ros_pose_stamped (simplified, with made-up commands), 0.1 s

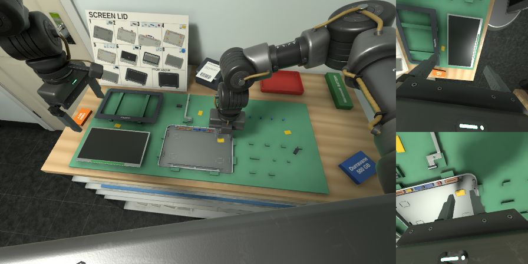R 458 -144 52, 0 0 -100, -23 -97 0, 36. L 477 250 234, 0 0 -100, -94 34 0, 110. Base. Head -7 58. Camera 119 -8 632, 53 -7 -85, -13 -99 0
right_pose: {position: {x: 0.4580, y: -0.1443, z: 0.0518}, orientation: {x: -0.993, y: 0.116, z: -0.001, w: 0.002}}
right_gripper: {position: 0.0359}
left_pose: {position: {x: 0.4765, y: 0.2499, z: 0.2339}, orientation: {x: 0.573, y: -0.819, z: 0.001, w: 0.003}}
left_gripper: {position: 0.1100}
base: {forward: 0.0000, left: 0.0000, turn_left: 0.000}
head: {pan: -0.126, tilt: 1.007}

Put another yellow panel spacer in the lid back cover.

right_pose: {position: {x: 0.4581, y: -0.1685, z: 0.0633}, orientation: {x: -0.994, y: 0.105, z: 0.000, w: 0.002}}
right_gripper: {position: 0.0366}
left_pose: {position: {x: 0.4767, y: 0.2493, z: 0.2338}, orientation: {x: 0.573, y: -0.819, z: 0.000, w: 0.002}}
head: {pan: -0.123, tilt: 1.007}
